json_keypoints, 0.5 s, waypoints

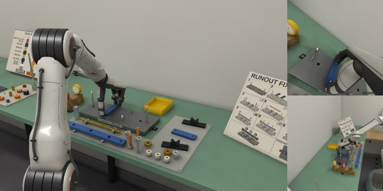R 660 249 27, 0 0 -100, 100 -1 0, 104, tips 22 5 177, 34 130 178, 9 130 178, -14 60 80, -31 59 72. Base. Camera -307 -487 651, 79 45 -42, 49 -87 0
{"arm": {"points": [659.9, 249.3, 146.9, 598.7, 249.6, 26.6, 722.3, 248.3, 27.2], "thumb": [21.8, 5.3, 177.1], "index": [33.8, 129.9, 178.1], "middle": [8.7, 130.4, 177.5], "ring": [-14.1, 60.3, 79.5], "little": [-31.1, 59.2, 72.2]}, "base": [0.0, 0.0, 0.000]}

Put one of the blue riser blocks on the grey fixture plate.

{"arm": {"points": [659.9, 249.2, 140.2, 606.2, 249.4, 19.9, 715.1, 248.4, 20.5], "thumb": [22.7, 32.2, 176.1], "index": [32.8, 114.9, 179.1], "middle": [7.7, 117.3, 177.5], "ring": [-14.4, 60.7, 79.4], "little": [-30.6, 59.2, 72.1]}, "base": [0.0, -0.1, 0.000]}
